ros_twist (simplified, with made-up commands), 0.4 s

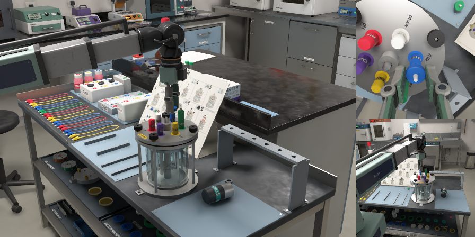R 705 -201 1036, 0 0 -100, 87 50 0, 26. Base. Camera -18 -1214 1501, 55 75 -38, 80 -60 -2

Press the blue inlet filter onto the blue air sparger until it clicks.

twist: {linear: {x: -0.001, y: 0.000, z: -0.018}, angular: {x: 0.00, y: 0.00, z: 0.00}}
gripper: {position: 0.000}
cmd_vel: {linear: {x: 0.000, y: 0.000}, angular: {z: 0.000}}
